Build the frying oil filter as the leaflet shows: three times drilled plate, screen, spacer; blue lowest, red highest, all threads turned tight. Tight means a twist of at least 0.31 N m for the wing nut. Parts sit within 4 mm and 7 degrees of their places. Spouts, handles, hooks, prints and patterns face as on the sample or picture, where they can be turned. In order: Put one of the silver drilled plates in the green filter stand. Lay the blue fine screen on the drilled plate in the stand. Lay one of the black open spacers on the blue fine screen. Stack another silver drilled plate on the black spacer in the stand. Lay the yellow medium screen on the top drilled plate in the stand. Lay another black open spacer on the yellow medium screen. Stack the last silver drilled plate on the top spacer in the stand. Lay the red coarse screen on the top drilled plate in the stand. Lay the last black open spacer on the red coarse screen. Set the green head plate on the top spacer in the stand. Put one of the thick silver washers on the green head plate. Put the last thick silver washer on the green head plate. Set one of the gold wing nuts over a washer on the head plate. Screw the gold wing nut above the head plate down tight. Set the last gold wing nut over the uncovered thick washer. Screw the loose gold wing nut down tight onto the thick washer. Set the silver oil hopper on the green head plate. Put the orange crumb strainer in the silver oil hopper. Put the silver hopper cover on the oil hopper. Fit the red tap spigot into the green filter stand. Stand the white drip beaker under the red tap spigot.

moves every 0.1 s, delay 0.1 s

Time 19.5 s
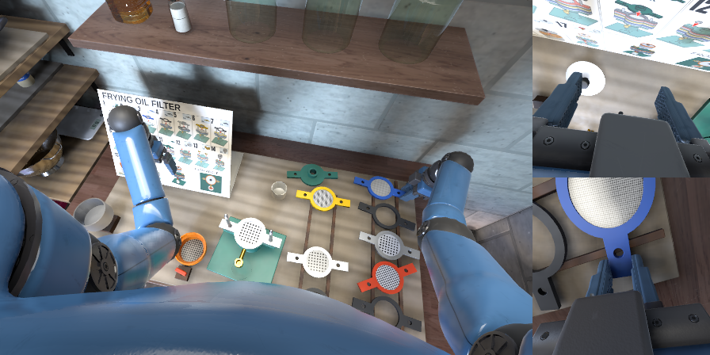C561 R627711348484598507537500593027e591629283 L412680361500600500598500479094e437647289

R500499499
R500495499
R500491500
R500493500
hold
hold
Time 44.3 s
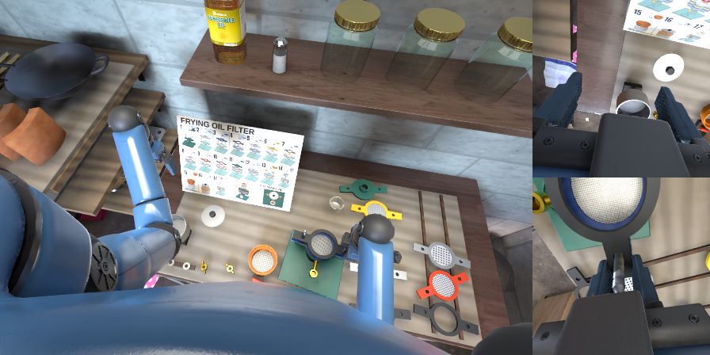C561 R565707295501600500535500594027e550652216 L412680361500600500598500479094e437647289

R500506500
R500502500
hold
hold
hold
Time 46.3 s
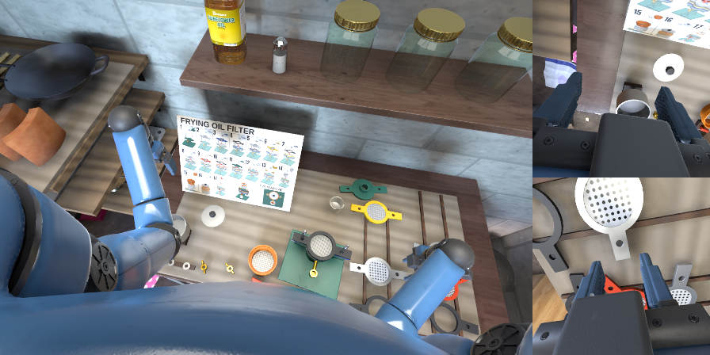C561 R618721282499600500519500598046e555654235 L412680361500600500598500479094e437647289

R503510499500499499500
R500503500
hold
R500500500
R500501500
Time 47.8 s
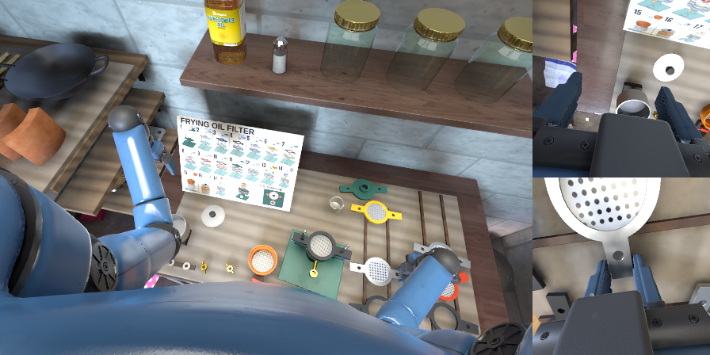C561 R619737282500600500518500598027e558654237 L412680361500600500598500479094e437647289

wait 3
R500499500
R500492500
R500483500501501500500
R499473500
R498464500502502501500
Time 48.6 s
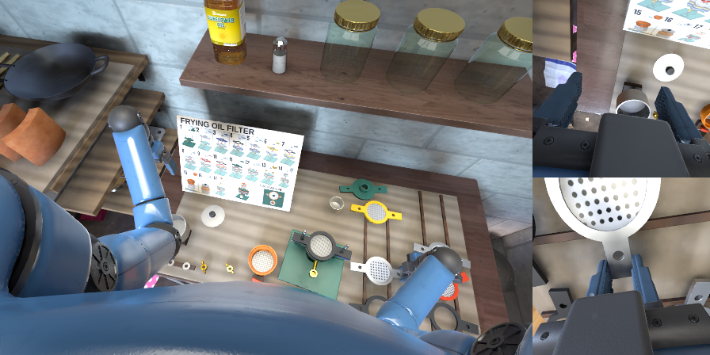C561 R619732282500600501519499598027e555654235 L412680361500600500598500479094e437647289

R497455501503503502500
R497449501503503502500
R495447501503503502500
R493447502503503502500
R488448504503503502500
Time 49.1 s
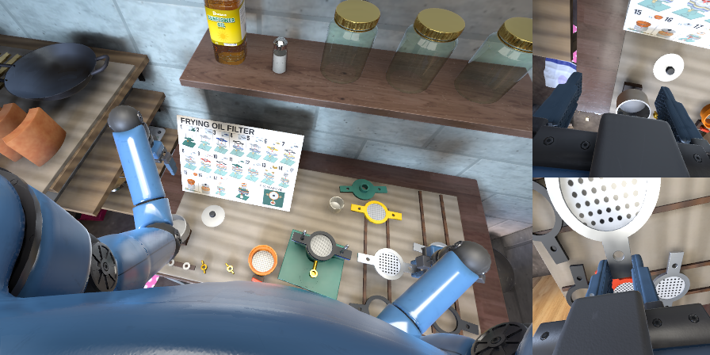C561 R617705283499600506524494597027e552654233 L412680361500600500598500479094e437647289

R481452506503503502500
R468465509502503501500
R456478513501503500500
R450487514500503499500
R449492513500503499500
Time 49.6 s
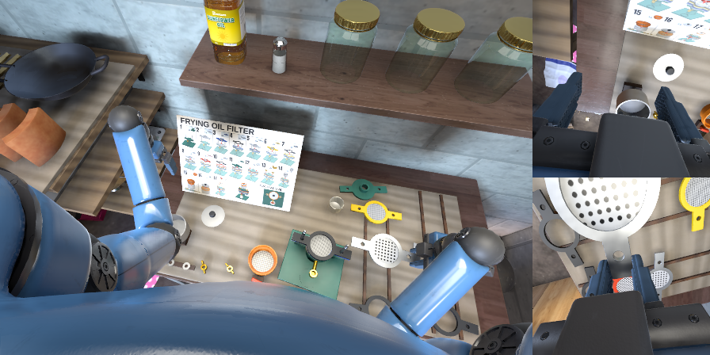C561 R600686288499600510529491595027e547653227 L412680361500600500598500479094e437647289

R448496511500503499500
R448498509499502500500
R451501508499502500500
R456502507500502500500
R467503505
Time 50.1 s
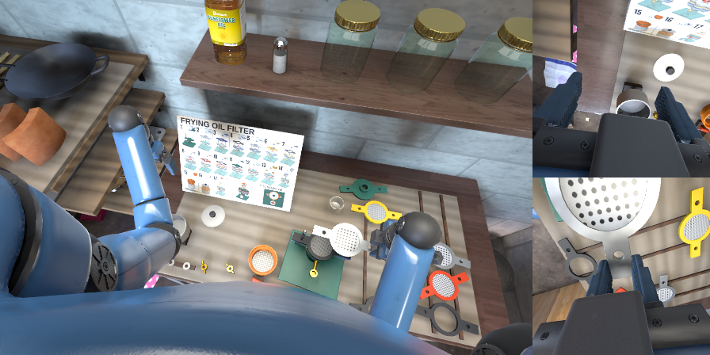C561 R573684294503600508534491594027e549652216 L412680361500600500598500479094e437647289

R478503503500501501500
R489502502
R497500501500500500500
hold
hold
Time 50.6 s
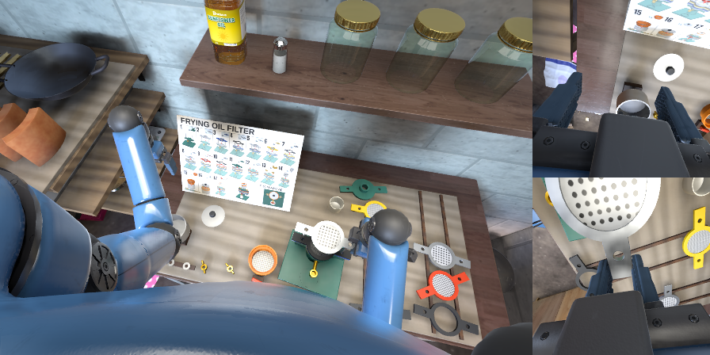C561 R565685295504600508535491593027e551652215 L412680361500600500598500479094e437647289

R500505500501500501500
R500510500
R500509500500500500500
R499507500499500499500
R499508500499499498500
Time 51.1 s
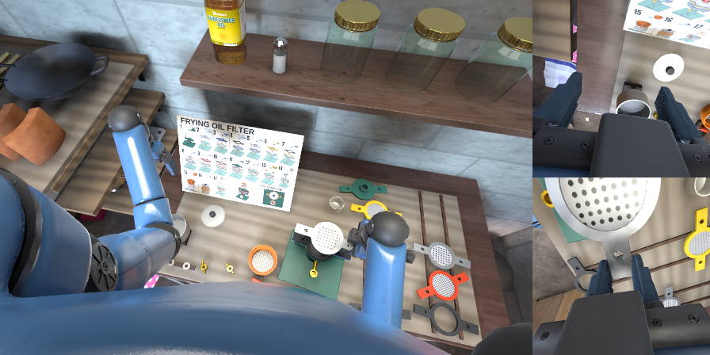C561 R565689295504600508535491593027e550652214 L412680361500600500598500479094e437647289

R499509500499499497500
R499510499
R499511499
R501510500497500504500
R501509501493500508500
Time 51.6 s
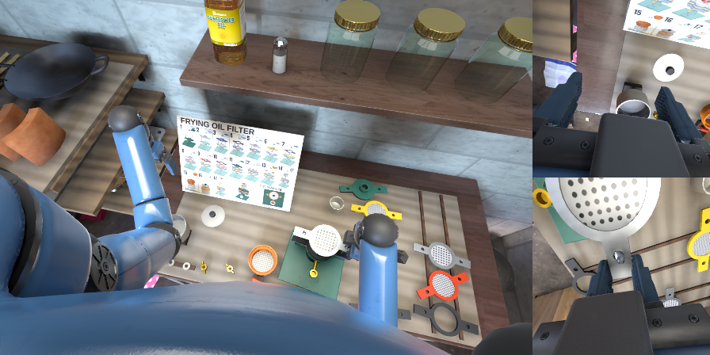C561 R564695295507600506534492594027e551652214 L412680361500600500598500479094e437647289

R501505501495500506500
hold
hold
hold
R500506499
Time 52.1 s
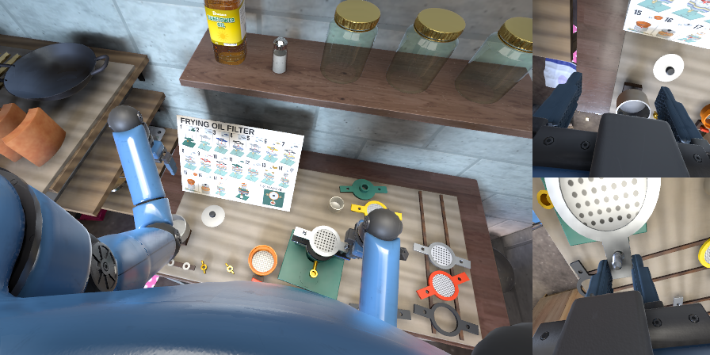C561 R565697295500600500535500594027e551652218 L412680361500600500598500479094e437647289

R500515500
R500520500
R500520500
R500516500
R500510500500500500512
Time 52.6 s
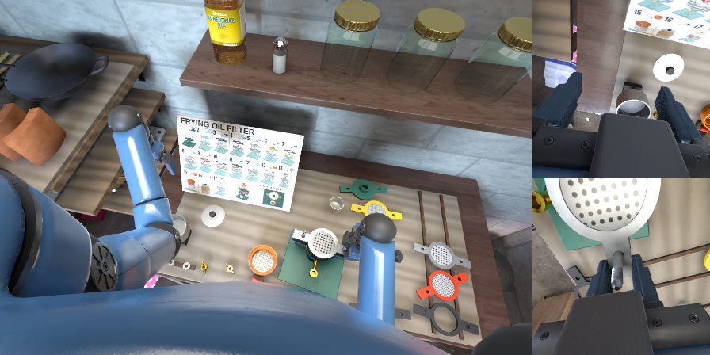C561 R565706295500600500535500594027e550652217 L412680361500600500598500479094e437647289

R500505499
hold
hold
R500500500
hold
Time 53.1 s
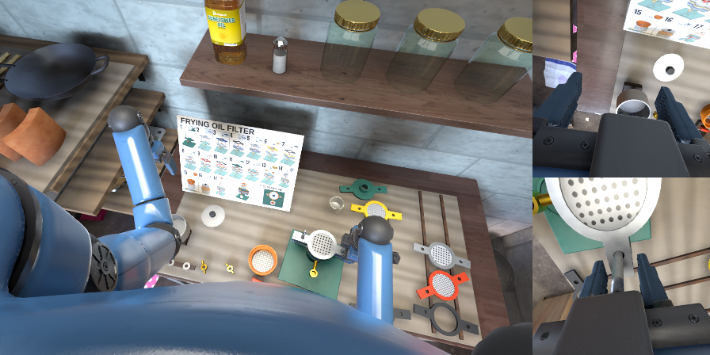C561 R565708295500600500535500594039e550652217 L412680361500600500598500479094e437647289

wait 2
R501499500
R507494497
R514490495500501500506
R514490495500505500500
R511492497500509500500
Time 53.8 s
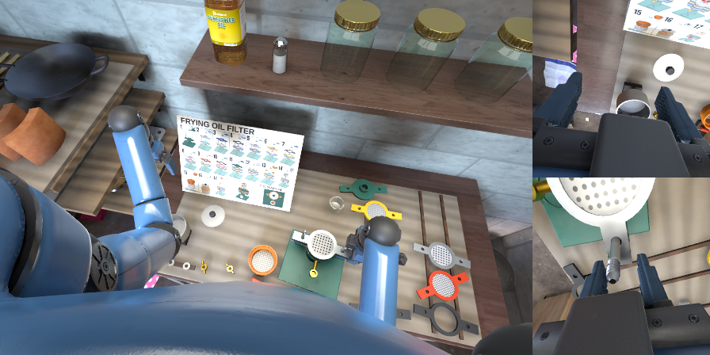C561 R569705294500600500538500593046e549652216 L412680361500600500598500479094e437647289

R509494499500514500500
R508495502500517500500
R508496504500519500500
R507497506499519500500
R506498507499519500500
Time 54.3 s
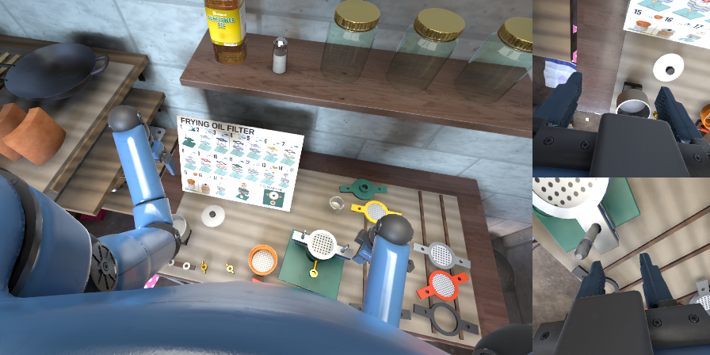C561 R574702295499600500565500576045e549652220 L412680361500600500598500479094e437647289

R506499509500518500500
R506501510500518500500
R505501511500519500500
R505501512500519500500
R505502513500518500500
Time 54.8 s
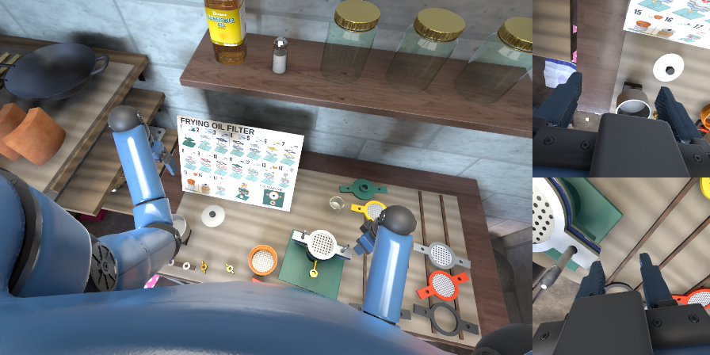C561 R577702301499600500588501548045e551653226 L412680361500600500598500479094e437647289

R504503514500518500500
R504503514500519500500
R504503514500519500500
R504503515500518499500
R504504515500518499500
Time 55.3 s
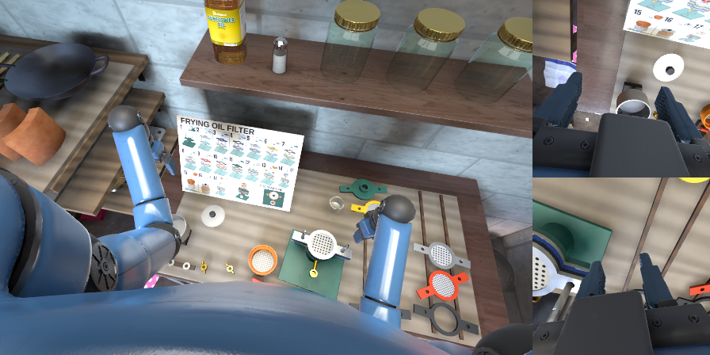C561 R579704309500600500599500514045e553654234 L412680361500600500598500479094e437647289

R504504515500519500500
R504504515500519500500
R504504515500518500500
R504505515501518500500
R504505516501519500500
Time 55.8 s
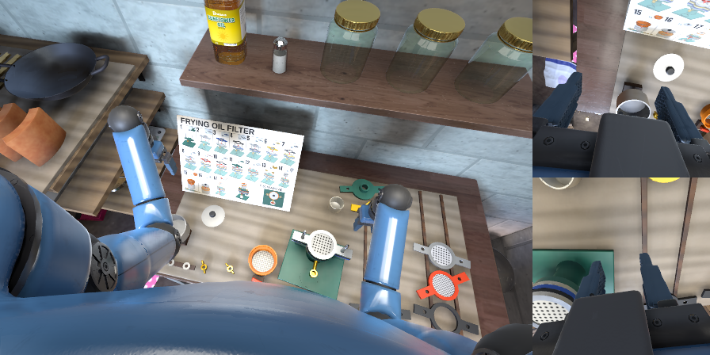C561 R582707317500600500597500478045e556653241 L412680361500600500598500479094e437647289

R503505516500519500500
R503505515500518500500
R504505516500518500500
R503505516500519500500
R503505515500519500500
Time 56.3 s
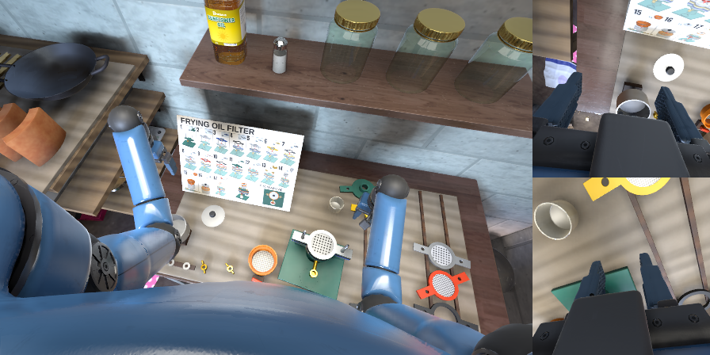C561 R584710326500600500583500444045e559652250 L412680361500600500598500479094e437647289

R503505515500518500500
R503505515500518500500
R503505515501519500500
R503506515501519500500
R503506514500518500500
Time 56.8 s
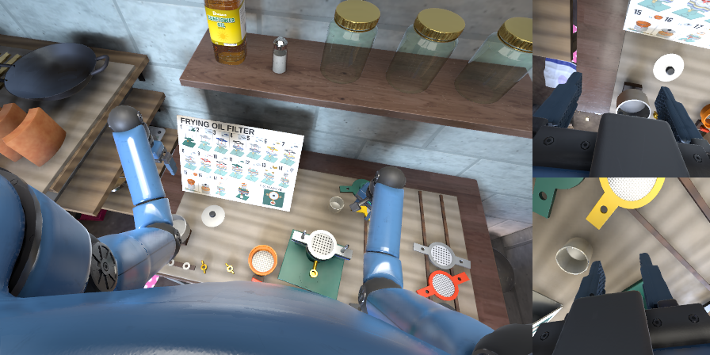C561 R586713334500600500558500418045e561650258 L412680361500600500598500479094e437647289

R503506514500518500500
R503506513500519500500
R502507512500519500500
R502507512500518500500
R502507511500518500500
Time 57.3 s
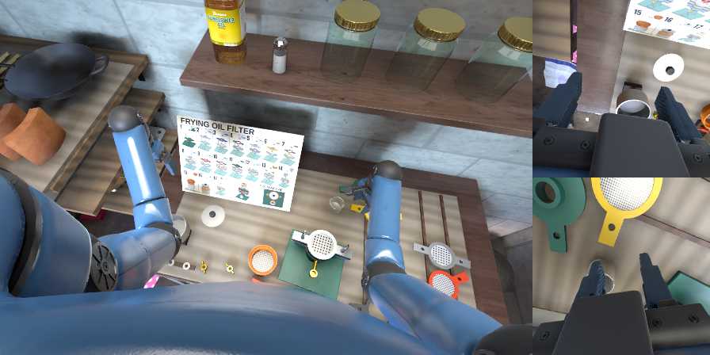C561 R587717342499600499525500403045e564647267 L412680361500600500598500479094e437647289

R502508510501519500500
R502509508501519500500
R502509506500518500500
R502509505500517499500
R501509503500515499500
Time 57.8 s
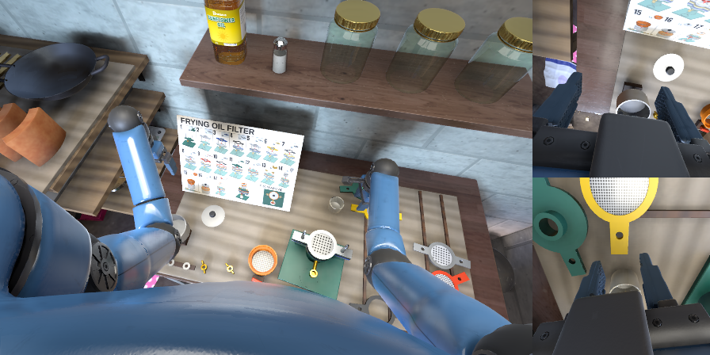C561 R589723346500600500490500401045e565644272 L412680361500600500598500479094e437647289

R500507502500511500500
R500504501500508500500
hold
hold
hold
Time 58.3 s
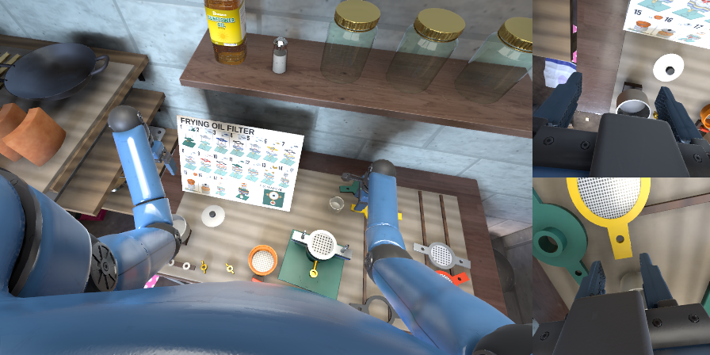C561 R589725347500600500477500403045e566644273 L412680361500600500598500479094e437647289

hold
R500510499
R500520499
R500522499
R500518500
R500514500
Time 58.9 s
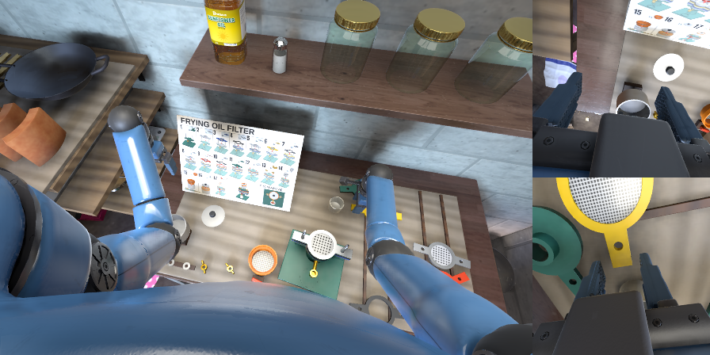C561 R588733346500600499478499403045e567642277 L412680361500600500598500479094e437647289

R500510500501500500460
R500506500501500500460
R500502499500500500460
R500500500
R500500500500500500463
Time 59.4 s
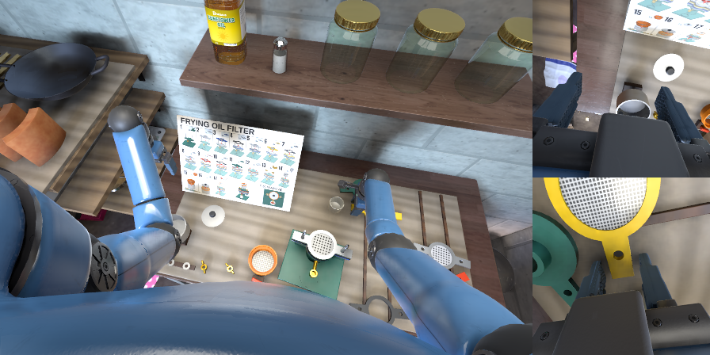C561 R589737346500600500478500403030e568640279 L412680361500600500598500479094e437647289

hold
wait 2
R500499500
R500492500
R499483499
R494474497501501500500
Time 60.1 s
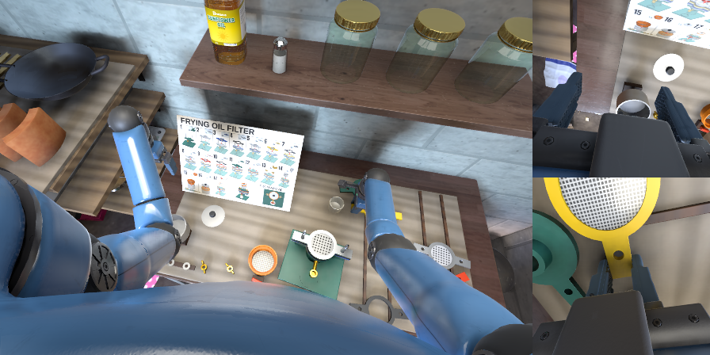C561 R588734346500600500478500403027e567642276 L412680361500600500598500479094e437647289

R488466495
R479460490501502499500
R472457486502502499500
R469457485502502500500
R467458485501502500500
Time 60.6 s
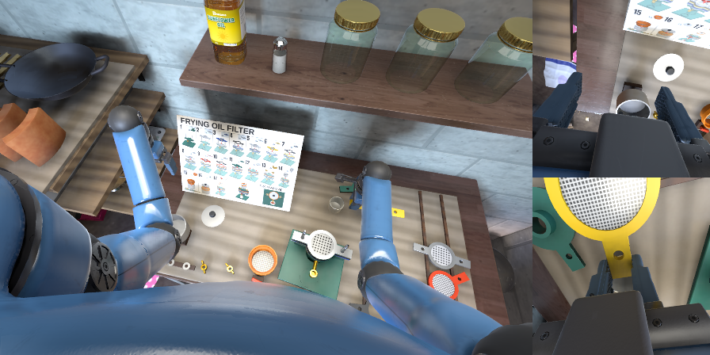C561 R578714342501600504475504403027e559650260 L412680361500600500598500479094e437647289

R466460484501501500500
R465461483501501499500
R464462483501502499500
R463464481502502500500
R461469478502502500500
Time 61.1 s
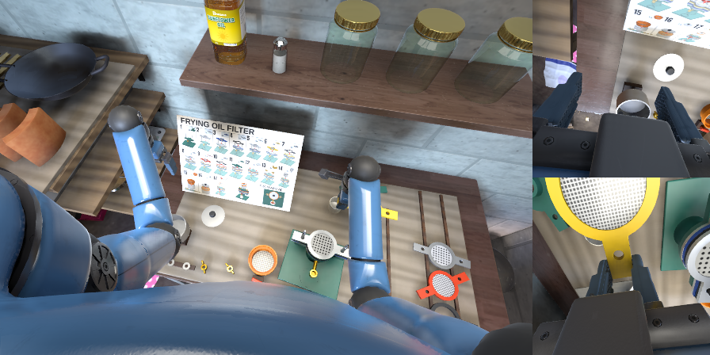C561 R559692333503600507471508404027e554652250 L412680361500600500598500479094e437647289

R459476475502502500500
R457486472502502500500
R456494469502502501500
R459501469500502501500
R464504471498502501500
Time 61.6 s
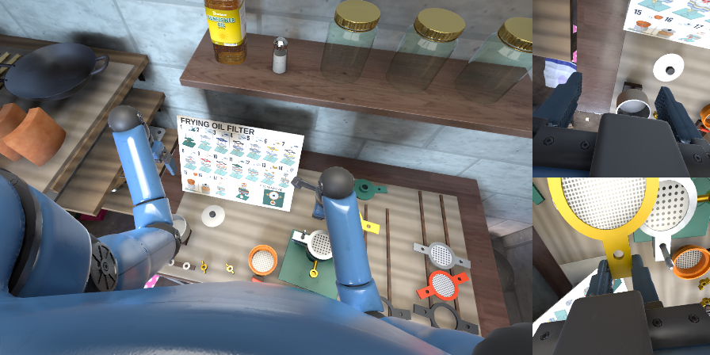C561 R536683318503599511468512406027e552654238 L412680361500600500598500479094e437647289

R473505478498502501500
R482505486498501501500
R490503493
hold
R500500500
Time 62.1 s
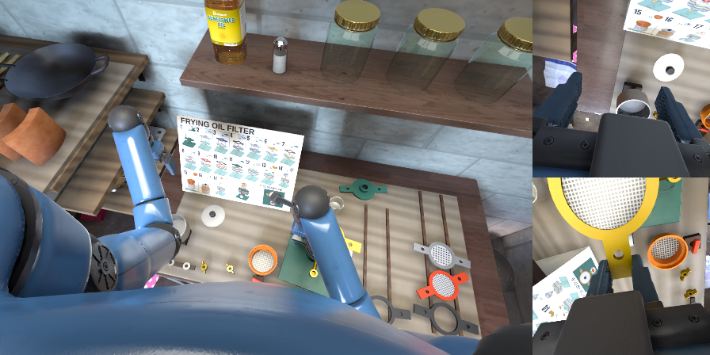C561 R525685309502600508466509407027e553654235 L412680361500600500598500479094e437647289

hold
R500501500
R500505500500500499500
R501509501
R501509501500501500500
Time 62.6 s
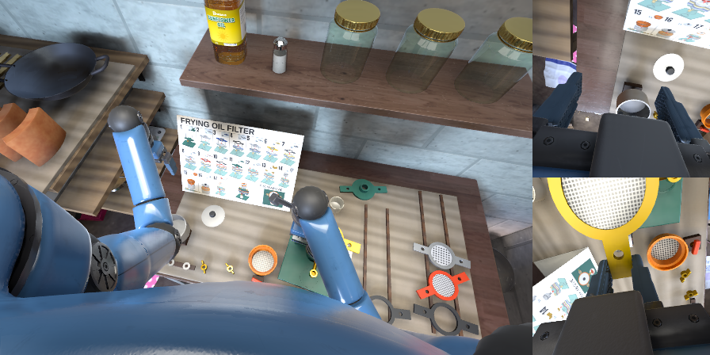C561 R525687310503600508466509406027e553654235 L412680361500600500598500479094e437647289

R501508500500501502500
R501510499501500504500
R502509498502500504500
R502510498
R502512499499500500500
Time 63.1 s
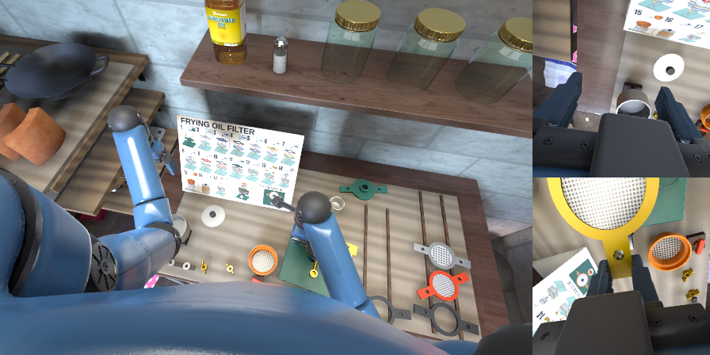C561 R525692310498599510465509407027e555654231 L412680361500600500598500479094e437647289

R502513500494500498500
R502510501490500497500
R502506501493500498500
hold
hold
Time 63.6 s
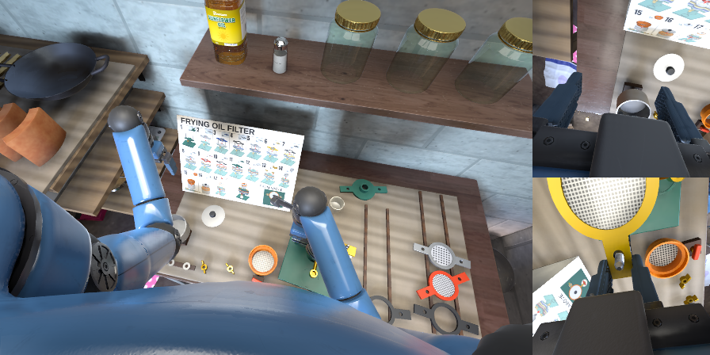C561 R525697310500600500465500406027e553654236 L412680360500600500598500479094e437647289

hold
R501510499
R501520499
R502521500
R502516500499500499513
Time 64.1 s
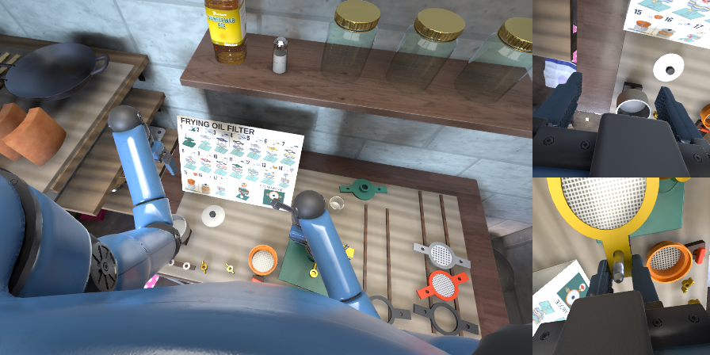C561 R525703310499600500465500406027e553654235 L412680361500600500598500479094e437647289

R501509499
hold
R501501500
R501500500
hold
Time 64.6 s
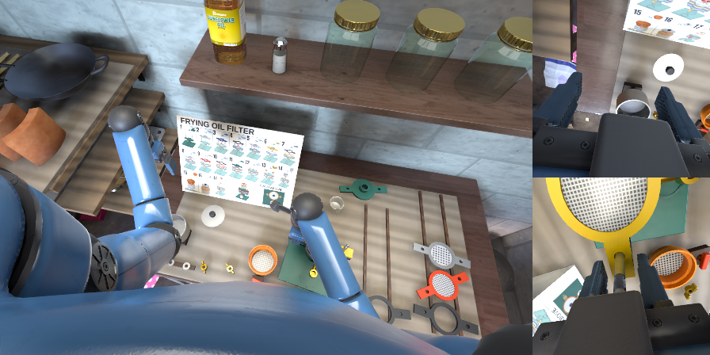C561 R525706310500600500465500406040e552654236 L412680361500600500598500479094e436647289

R498499501
R491494503
R486490504
R491492503
R497497501
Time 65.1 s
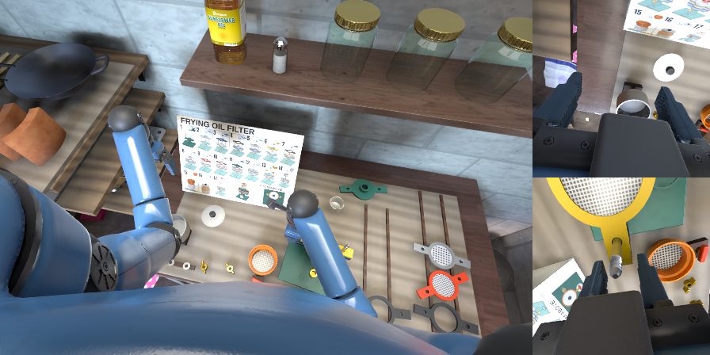C561 R522703311500600500465500406040e552654238 L412680361500600500598500479094e437647289

hold
hold
R496495502501495500506
R491490503501489500500
R493486501501485500500
